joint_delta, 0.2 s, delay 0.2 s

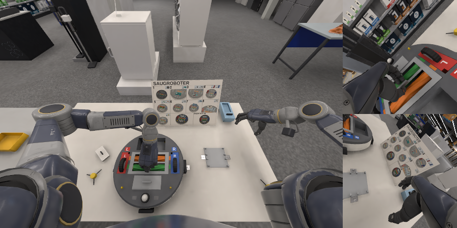R joints 93 85 -98 95 113 -57 -53, 413 -384 167, 0 0 -100, 71 70 0, 82, tips 15 -2 125, 24 95 125, 6 95 125, -10 41 66, -22 39 60. L joints 31 75 -106 102 107 -92 -118, 260 106 98, -3 -5 -100, 99 -17 -2, 13, tips 16 -32 124, 24 -60 125, 5 -61 125, -10 -41 62, -22 -41 55. Torso joints 614. Base. Head 0 52. Camera 108 -1 668, 61 0 -79, 0 -100 0

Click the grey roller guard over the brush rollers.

R500500500500500500500499t500500500i500500500m500500500l500500500 L510504504508499515565508t497506501i500495501m501499500r500500503l501502503 B500500500
